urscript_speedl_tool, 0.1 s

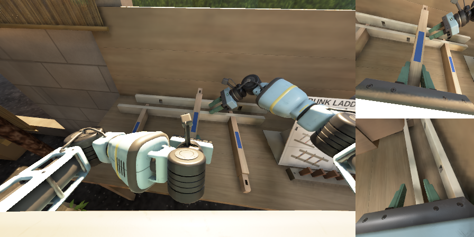R 183 439 468, -67 74 9, 13 0 99, 46. L 51 357 230, 17 62 76, 98 -1 -22, 26. Base. Head 0 48. Camera 531, 0 74 67, 100 0 0

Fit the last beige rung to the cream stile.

speedl(in_tool([0.000, 0.000, 0.000, 0.00, 0.00, 0.00]), a=5) # right
rq_move(149) # right
speedl(in_tool([-0.079, 0.016, -0.064, 0.13, -0.01, -0.09]), a=5) # left
rq_move(254) # left
set_base([0.000, 0.000, 0.00])
set_head([0.00, 0.00])
